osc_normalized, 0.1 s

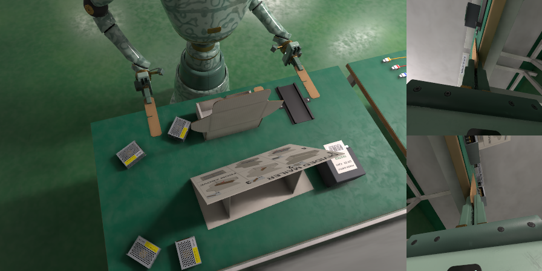R 314 -330 801, 100 0 1, -1 1 100, 3. L 316 378 801, 100 0 1, 1 0 -100, 3. Base. Camera 946 -296 1737, -41 14 -90, 27 96 3

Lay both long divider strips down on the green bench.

[0.000, 0.000, 0.000, 0.000, 0.000, 0.000, 0.50, 0.000, 0.000, 0.000, 0.000, 0.000, 0.000, 0.50, 0.000, 0.000, 0.000]
